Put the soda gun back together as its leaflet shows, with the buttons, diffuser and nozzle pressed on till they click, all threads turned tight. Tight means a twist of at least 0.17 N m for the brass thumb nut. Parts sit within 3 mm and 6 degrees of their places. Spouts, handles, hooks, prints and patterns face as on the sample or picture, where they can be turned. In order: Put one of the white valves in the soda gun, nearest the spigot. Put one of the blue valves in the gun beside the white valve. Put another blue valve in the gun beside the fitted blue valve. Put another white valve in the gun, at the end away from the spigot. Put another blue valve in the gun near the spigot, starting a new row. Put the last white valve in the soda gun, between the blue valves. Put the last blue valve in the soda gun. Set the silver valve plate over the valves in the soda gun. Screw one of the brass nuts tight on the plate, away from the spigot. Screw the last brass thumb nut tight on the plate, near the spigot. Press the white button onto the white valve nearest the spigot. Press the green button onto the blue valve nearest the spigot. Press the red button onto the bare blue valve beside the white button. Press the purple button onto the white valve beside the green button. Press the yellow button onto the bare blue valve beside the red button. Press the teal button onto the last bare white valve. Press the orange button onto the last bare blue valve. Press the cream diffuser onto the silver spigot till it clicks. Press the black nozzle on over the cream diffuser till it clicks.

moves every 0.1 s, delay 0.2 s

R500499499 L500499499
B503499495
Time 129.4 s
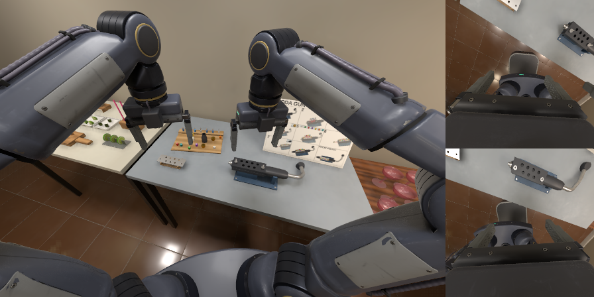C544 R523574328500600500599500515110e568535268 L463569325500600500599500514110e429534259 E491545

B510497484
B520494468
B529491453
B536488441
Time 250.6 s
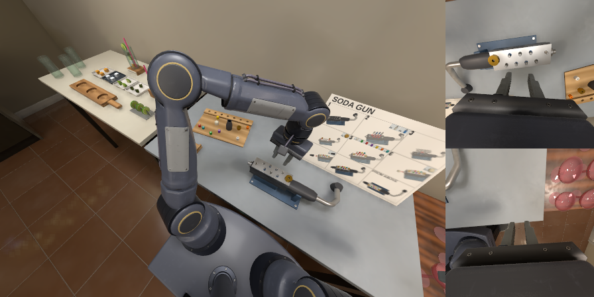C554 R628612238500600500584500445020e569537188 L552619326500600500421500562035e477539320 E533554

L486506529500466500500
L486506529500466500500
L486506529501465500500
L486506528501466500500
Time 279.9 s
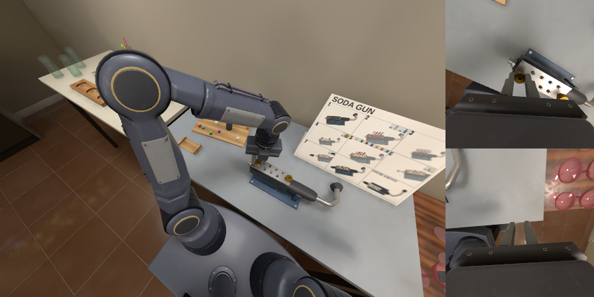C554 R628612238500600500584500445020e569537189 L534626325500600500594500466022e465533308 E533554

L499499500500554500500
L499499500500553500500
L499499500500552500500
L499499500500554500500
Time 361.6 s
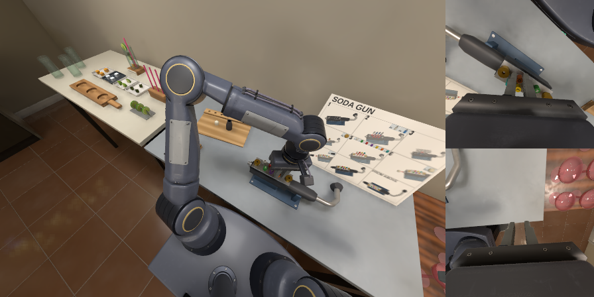C554 R628612238500600500584500445020e569537188 L552626310500600500400500505013e479547331 E533554

L498514500
L498515500
hold
hold
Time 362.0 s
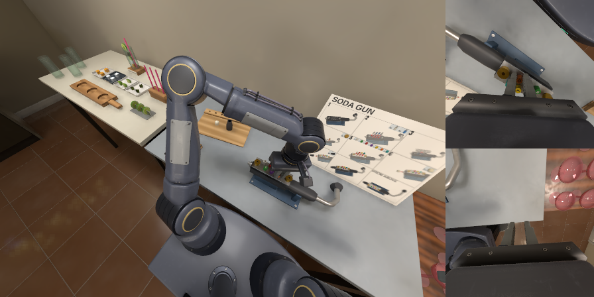C554 R628612238500600500584500445020e569538189 L552627311501600501400501505013e480547331 E533554

L498510500
L498505500
L498502500
L498499500500500500500
L499498500
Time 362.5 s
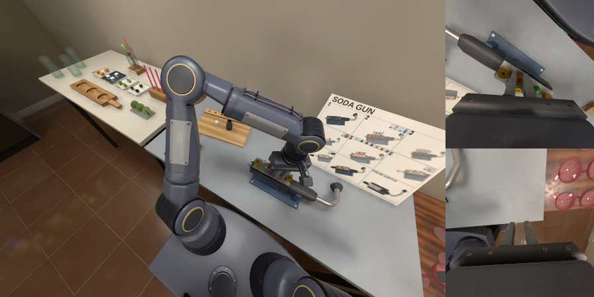C554 R628612238500600500584500445020e569538189 L552627310500600500400500505013e479547331 E533554

hold
hold
L499498500500500500510
L499498500500500500504
hold
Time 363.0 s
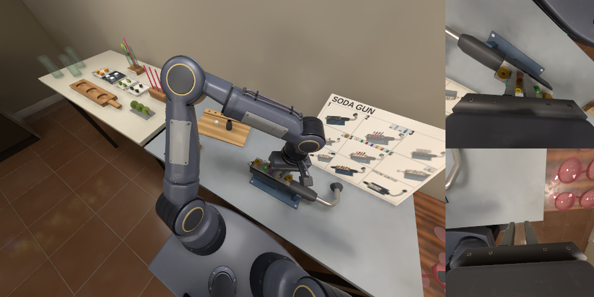C554 R628612238500600500584500445020e569538188 L552627310500600500400500505013e479547331 E533554

hold
hold
L499499499
hold
hold
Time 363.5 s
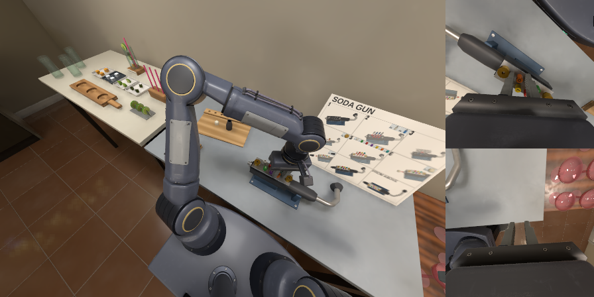C554 R628612238500600500584500445020e569538188 L552627310500600500400500505023e479547331 E533554

L498499499
L498495499
L499490499
L499489499
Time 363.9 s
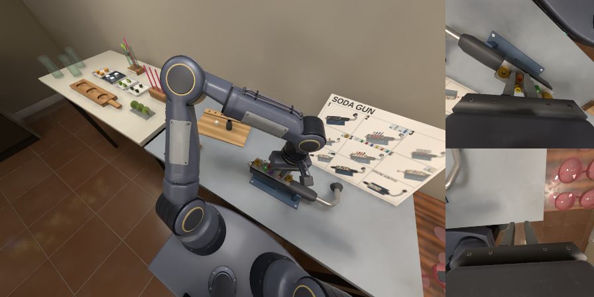C554 R628612238500600500584500445020e569538188 L552626310500600500400500505017e479546330 E533554

L499491500
hold
L499498500
hold
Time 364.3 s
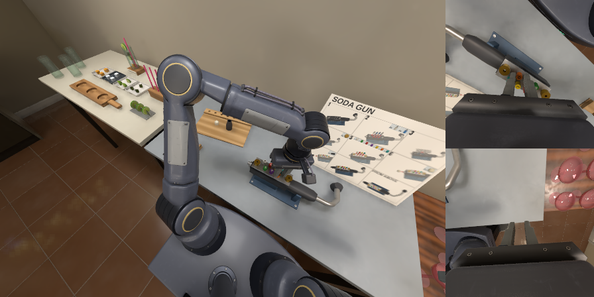C554 R628612238500600500584500445020e569538188 L552622310500600500400500505017e478546330 E533554

hold
L497492501501500500517
L494485506502500500500
L486488520505500500500
L477495535508499499500
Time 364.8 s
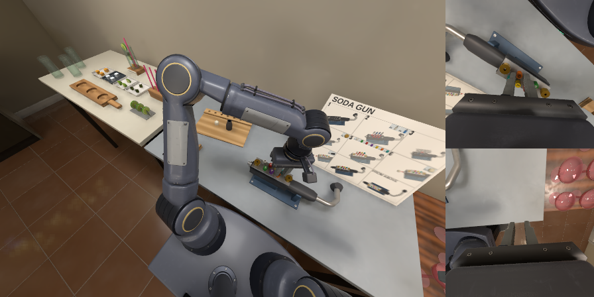C554 R627612238500600500584500445020e569538188 L551620311500600501400500505018e476544328 E533554

L470500544510499499500
L468503546511499500500
L468505547511499500500
L470506546511499500500e476497489
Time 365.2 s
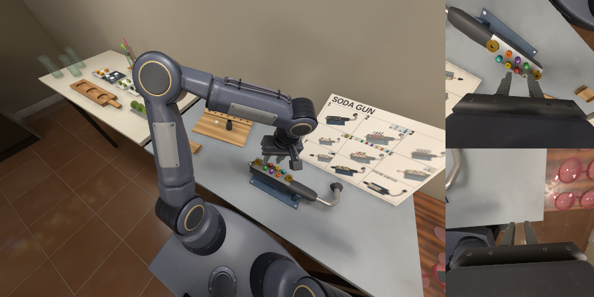C554 R628612238500600500584500445020e569537188 L541618327501599513400500504034e464541324 E533554

L469507547512499500500e478497489
L470508546512499500500
L469509546512499500500
L470510545512499500500
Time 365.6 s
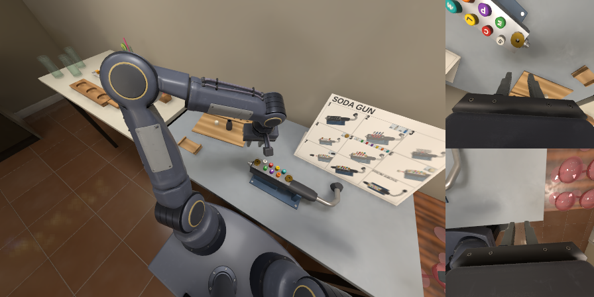C554 R628612238500600500584500445020e569537188 L528621347501596530400500502034e454539319 E533554

L470510546513498500500
L470509545513498500500
L469510546513499500500
L469510546513499500500
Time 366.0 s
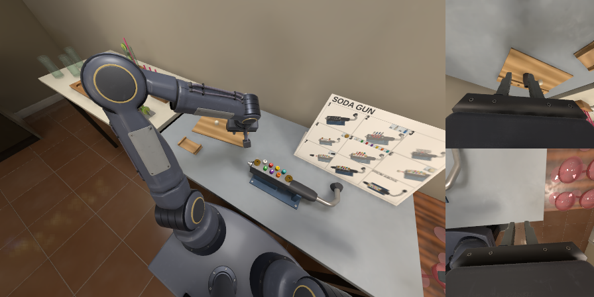C554 R628612238500600500584500445020e569537188 L516626368500589546400500500034e450539316 E533554

L471509545512498500500
L471510545512499500500
L472512542512499500500e494511515
L475515537510499500500
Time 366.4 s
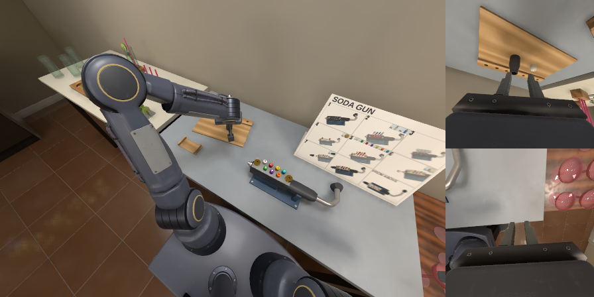C554 R628612238500600500584500445020e569537188 L503630388498579562400499498034e448541318 E533554

L482520529507499499500
L488523519504499499500
L494519509
L496513504501500500500
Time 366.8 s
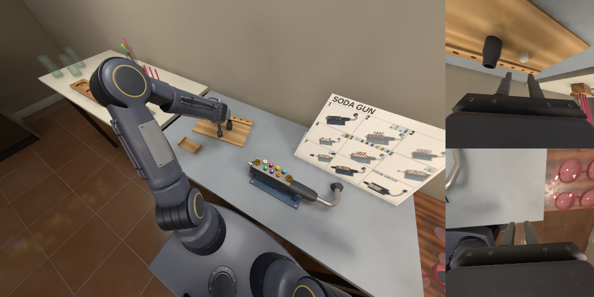C554 R628611238500600500584500445020e569538188 L493638403498571571400500497034e447547327 E533554

L498506501
hold
L500500499
hold
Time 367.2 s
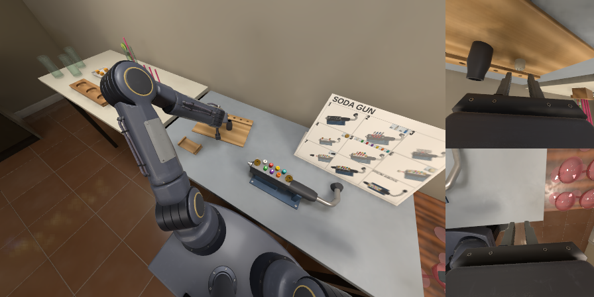C554 R628611238500600500584500445020e569538188 L492643405498570572400500497034e446549329 E533554

hold
hold
L500499499
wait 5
L500506499
L500513500
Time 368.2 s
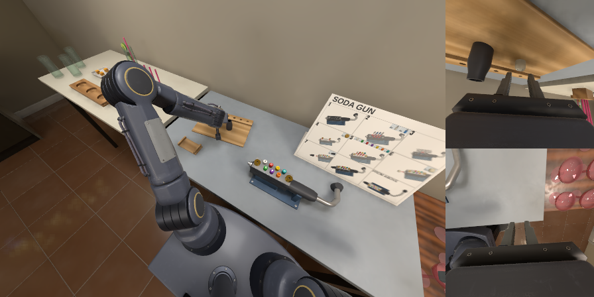C554 R628611238500600500584500445020e569538188 L492643405498570572400500497034e447549330 E533554

L500514500
L500510500
L499505499
hold
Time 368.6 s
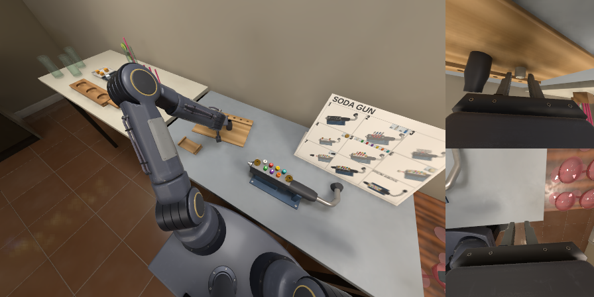C554 R628611238500600500584500445020e569537188 L492649405498570572400500497034e447552334 E533554

hold
hold
L500499499500500500466
hold
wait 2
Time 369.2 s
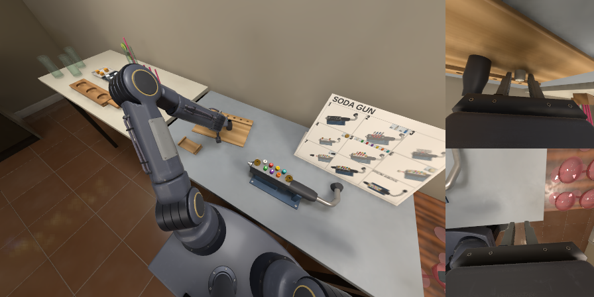C554 R628611238500600500584500445020e569538188 L492649405498570572400500497029e447552334 E533554

hold
hold
L499496499
L499488499
L500480495496498498500
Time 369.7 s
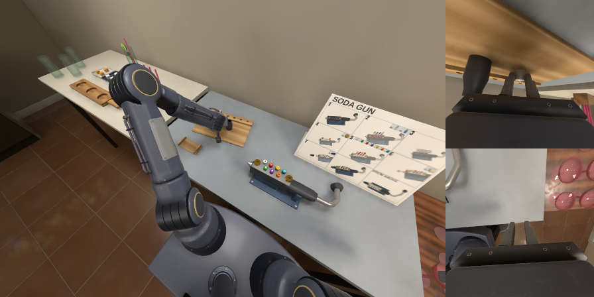C554 R628611238500600500584500445020e569537188 L492649405498570572400500497023e447552333 E533554

L503473489489494494500e495484479
L505471483484491491500e493486478
L507474478481489489500
L509478472479488487500
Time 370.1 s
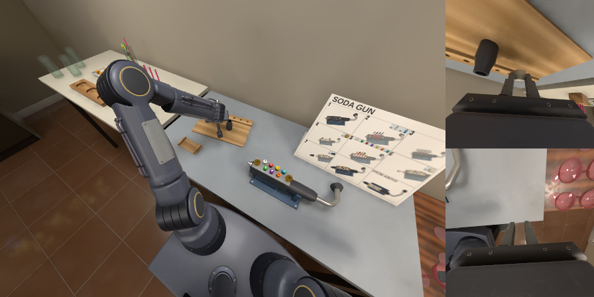C554 R628612238500600500584500445020e569537188 L493639401498579561401507489023e445546325 E533554

L512483464476488486500
L514489457474487485500
L517493451472486484500
L518495449473486485500
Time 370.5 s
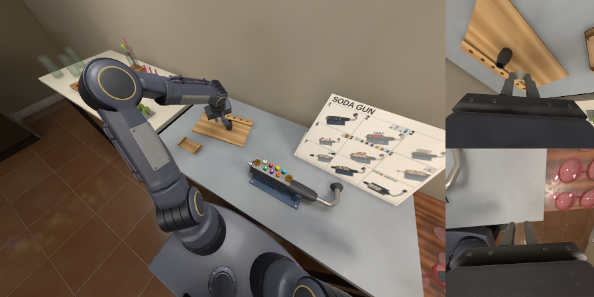C554 R628612238500600500584500445020e569537188 L498631386508595531408518466023e443543319 E533554

L518496449472485485500
L517496449472485484500
L517495449472486484500
L517494450472486485500
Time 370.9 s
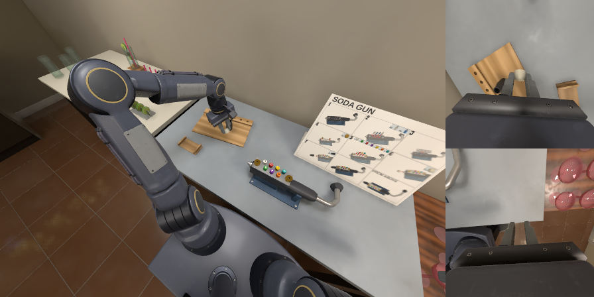C554 R628612238500600500584500445020e569537188 L506629365528596495423519439023e441542315 E533554

L518495451473486485500e491502496
L518496453475487486500
L518501461480489489500
L517507472487493493500
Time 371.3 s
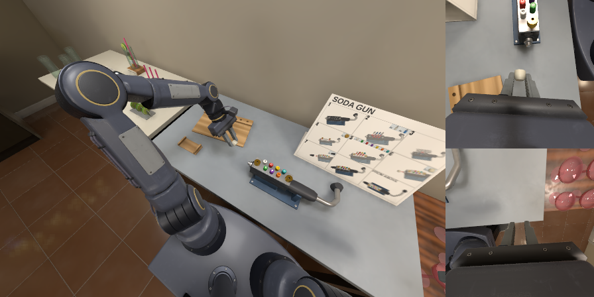C554 R628612238500600500584500445020e569537188 L514626344551580468440507420023e438542313 E533554

L513511482493497497500
L508509490497499499500
L504505495
hold
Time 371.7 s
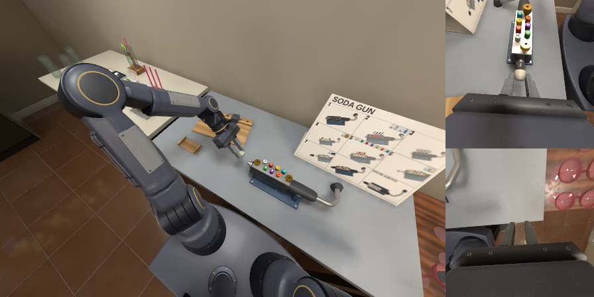C554 R628612238500600500584500445020e569537188 L520630336558572462445500416023e436544316 E533554

hold
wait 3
L501506499
L503513498
L504517497
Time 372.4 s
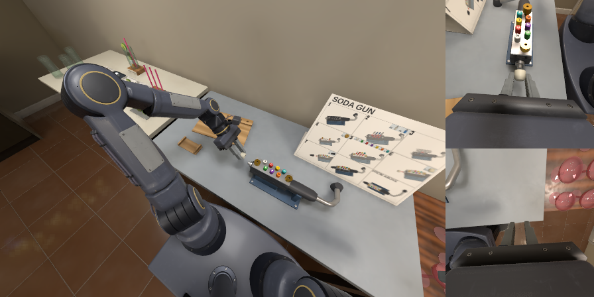C554 R628612238500600500584500445020e569537188 L521631335558572462446500416023e436545318 E533554

L504517496
L506512495
L508505494
L508501494
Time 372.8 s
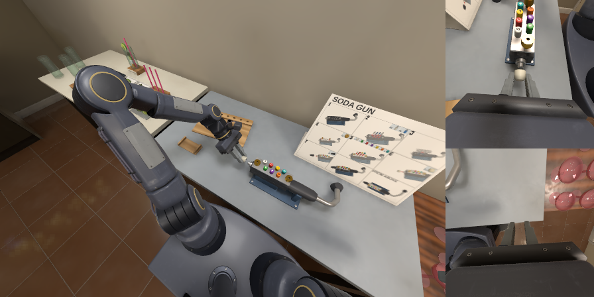C554 R628612238500600500584500445020e569538188 L523638334558572462446500416023e436549323 E533554

L506500496
hold
hold
hold
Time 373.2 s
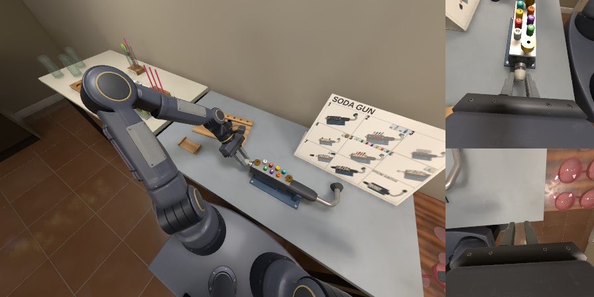C554 R628612238500600500584500445020e569537188 L526639332558572462445500416023e437549325 E533554

L505499496
L509499492
L511500492
L513500491
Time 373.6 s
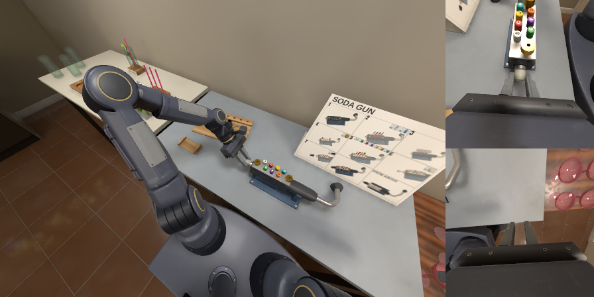C554 R628611238500600500584500445020e569537188 L527639331558572462446500416023e438549325 E533554

L513500490
hold
hold
hold
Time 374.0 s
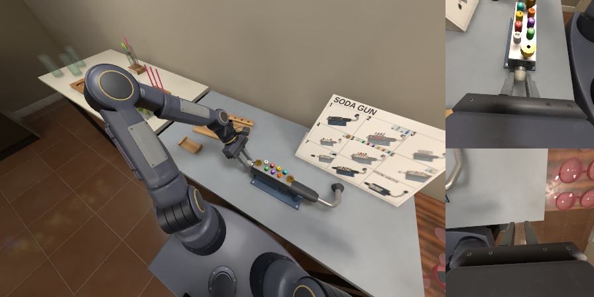C554 R628611237500600500584500445020e570537188 L529639330557573463446500416023e440548324 E533554

L507499494
L504499497
L501499499
L499499500
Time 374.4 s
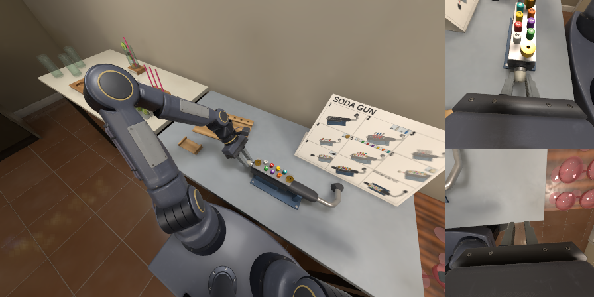C554 R628612237500600500584500445020e569537188 L528639331557573463446500416023e439548324 E533554

hold
hold
hold
L499500500500500499522
hold
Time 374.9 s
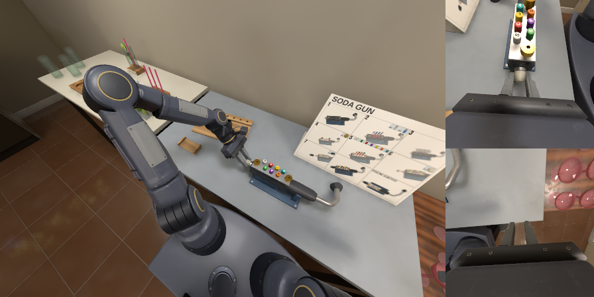C554 R628612238500600500584500445020e569538188 L527639331558572462446500416023e438549325 E533554

hold
hold
hold
hold
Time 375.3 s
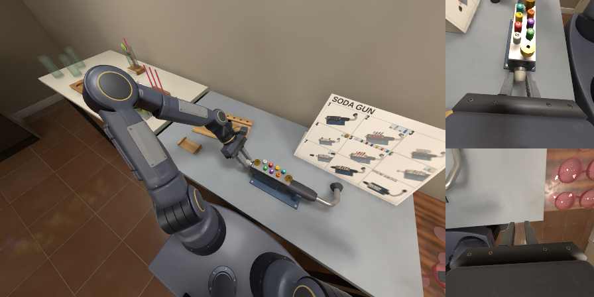C554 R628612238500600500584500445020e569537188 L527639331559572462446500416040e438549325 E533554

L497496501
L493490504
L489481506504501505500
L488471507509501514500
